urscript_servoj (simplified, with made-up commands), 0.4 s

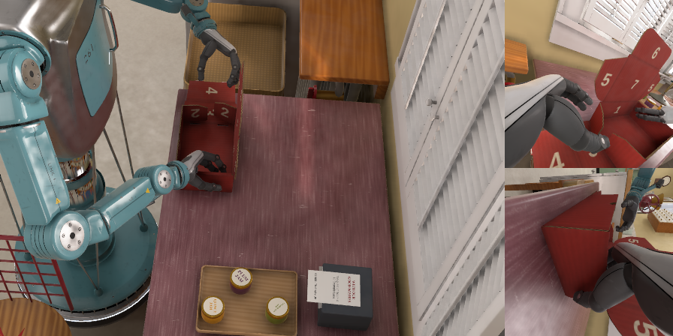R joints 26 41 -72 102 -5 -17 -13, 411 -79 812, 73 7 -68, -4 100 6, 17, tips 17 28 124, 21 59 123, 2 61 125. L joints -9 30 -1 90 108 -52 -20, 366 205 863, -8 -92 -39, -100 9 -1, 61, tips 15 -9 124, 21 -84 125, 4 -84 125. Torso joints 380. Base. Camera 513 -1057 2224, -1 59 -81, 99 11 6
right: servoj([0.4559, 0.7125, -1.2543, 1.7859, -0.0913, -0.3006, -0.2306])
right: rq_move(210)
right: set_thumb([0.017, 0.028, 0.124])
right: set_index([0.021, 0.059, 0.123])
right: set_middle([0.002, 0.061, 0.125])
left: servoj([-0.1595, 0.5200, -0.0255, 1.5659, 1.8841, -0.9121, -0.3458])
left: rq_move(94)
left: set_thumb([0.015, -0.009, 0.124])
left: set_index([0.021, -0.084, 0.125])
left: set_middle([0.004, -0.084, 0.125])
set_torso([0.380])
set_base([0.000, 0.000, 0.0000])

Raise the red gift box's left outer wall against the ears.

right: servoj([0.8949, 0.7875, -1.5446, 2.0025, 0.5742, -0.5276, -0.2275])
right: rq_move(180)
right: set_thumb([0.015, 0.025, 0.124])
right: set_index([0.021, 0.069, 0.125])
right: set_middle([0.004, 0.067, 0.125])
left: servoj([-0.1076, 0.4159, 0.0160, 1.3719, 2.0008, -0.9701, -0.4525])
left: set_thumb([0.015, -0.009, 0.125])
left: set_index([0.021, -0.085, 0.125])
